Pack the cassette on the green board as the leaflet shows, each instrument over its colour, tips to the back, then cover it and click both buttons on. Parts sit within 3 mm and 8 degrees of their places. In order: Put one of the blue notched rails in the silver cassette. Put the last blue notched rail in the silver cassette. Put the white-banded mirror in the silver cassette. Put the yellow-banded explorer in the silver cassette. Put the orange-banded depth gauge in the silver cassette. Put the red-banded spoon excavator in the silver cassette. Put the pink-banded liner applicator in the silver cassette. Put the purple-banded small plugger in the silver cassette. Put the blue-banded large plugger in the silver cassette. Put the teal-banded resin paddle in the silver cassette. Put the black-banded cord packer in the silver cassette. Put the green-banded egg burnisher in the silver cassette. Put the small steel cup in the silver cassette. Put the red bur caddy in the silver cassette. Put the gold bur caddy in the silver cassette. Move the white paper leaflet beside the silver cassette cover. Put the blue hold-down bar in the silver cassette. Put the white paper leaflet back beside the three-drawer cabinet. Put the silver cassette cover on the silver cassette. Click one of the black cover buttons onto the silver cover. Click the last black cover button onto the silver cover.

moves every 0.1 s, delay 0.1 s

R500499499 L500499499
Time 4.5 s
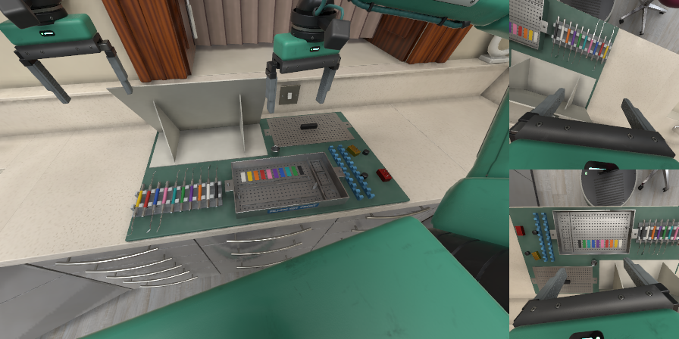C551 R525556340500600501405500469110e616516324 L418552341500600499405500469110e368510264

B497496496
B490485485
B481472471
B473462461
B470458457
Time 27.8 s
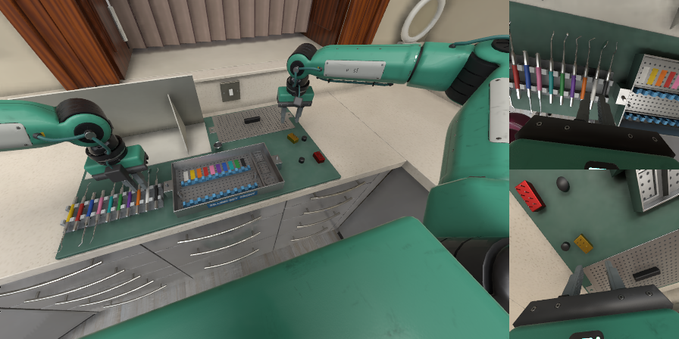C551 R536605393500599513400500495042e613538335 L421610320500600499595500531015e360519259

R500499498 L501512498
hold
hold
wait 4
L500498498
hold
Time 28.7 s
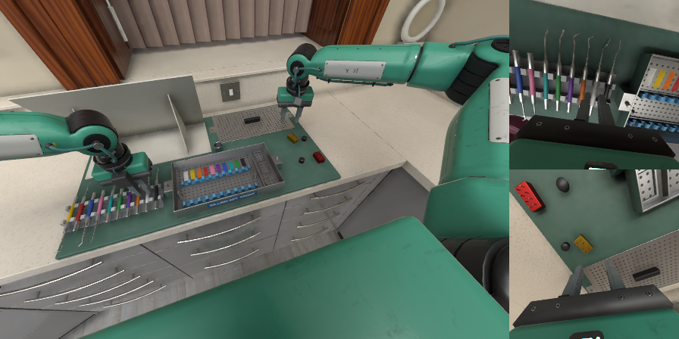C551 R535605393500599513400500496042e612538335 L421614319500600499595500531015e360522261

hold
hold
L500504500500500499500
L500509500500499499500
L499511500
L499510500e498512505
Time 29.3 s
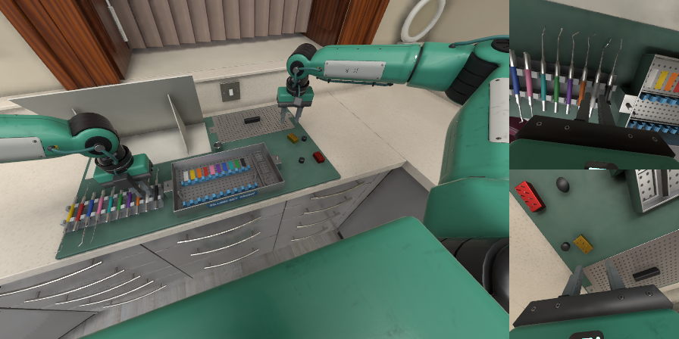C551 R535605393500599513400500495042e612538335 L421617319501600499595500532015e360523261

L500507499e496515503
R499499498 L500505499e496513502
Le498508502
L500500499
hold
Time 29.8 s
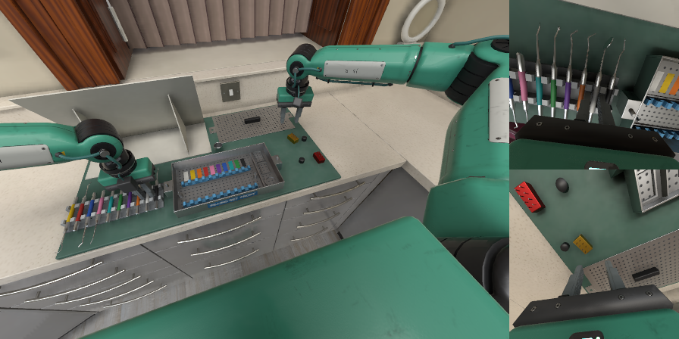C551 R535605393500599513400500495042e612538335 L421620320501600499595500532015e358528262

hold
L500500499500500500485
hold
hold
L500499499
L501492499
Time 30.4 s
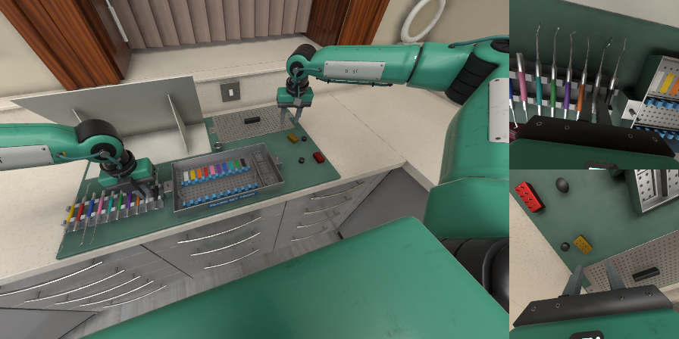C551 R535605393500599513400500495042e612538335 L421620320501600499595500532008e358528262

L502480499
L510471499
L523470501
L536478502
L546487504500501500500e528486531
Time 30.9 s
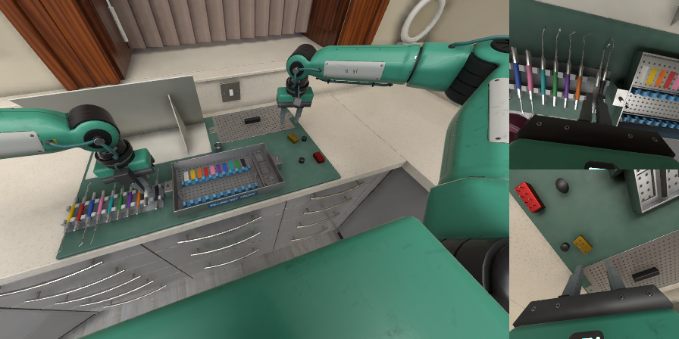C551 R535605393500599513400500495042e613538335 L426610320501600499595500532008e360524262

L549498503e531490535
L547505503e531496535
L534512501
L518517500
L506515499
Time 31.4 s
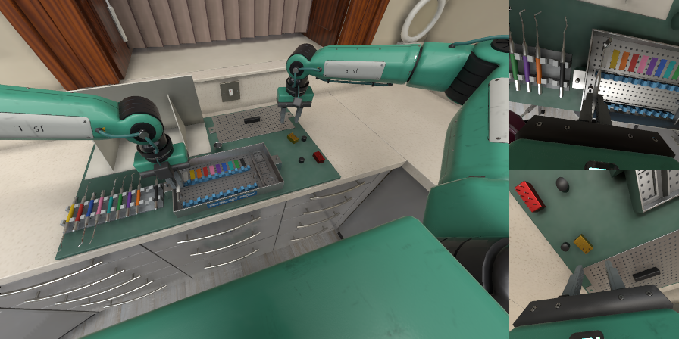C551 R535605393500599513400500496042e612538335 L448610322500600499595500531008e374519278

hold
hold
hold
hold
L499506500
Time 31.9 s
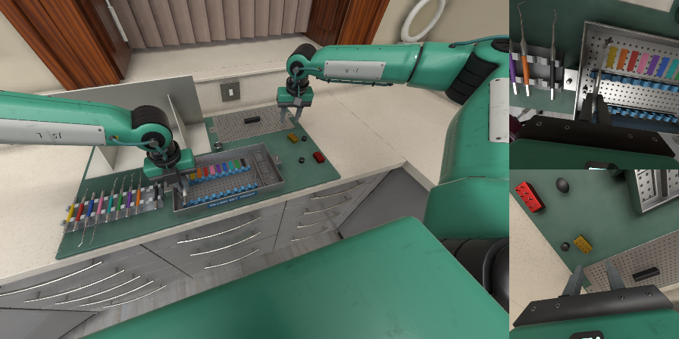C551 R535605393500599513400500495042e612538335 L450614322500600499595500531008e376521280

L499511501
L500513500
L500511499501500501500
L500508499
L500504499
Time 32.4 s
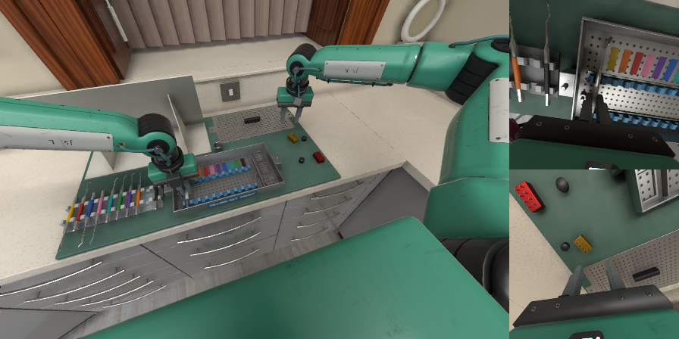C551 R535605393500599513400500495042e612538335 L450619323500600500595500531008e376524282

L500502499
L500501499500500499510
L500500499500500499504
L498499498
L499496498500500500500
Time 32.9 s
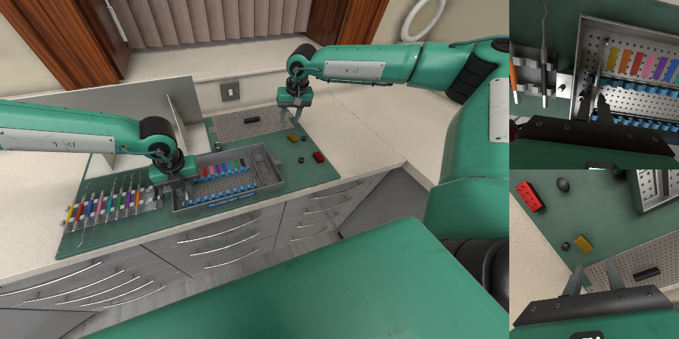C551 R535605393500599513400500496042e612538335 L450620323500600500595500531012e376525283

L500492499
L500481499
L497472498
L482473494e487487480
L466479491
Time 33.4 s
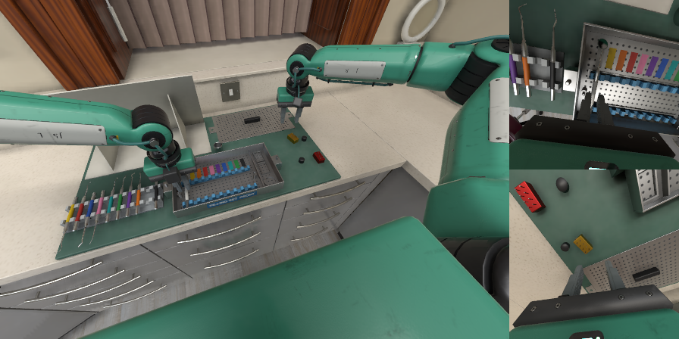C551 R535605393500599513400500495042e612538335 L450614322500600500595500531012e376522280

L453488488
L448494487
L446498486
L446499487e472509457
L446499486e475510456
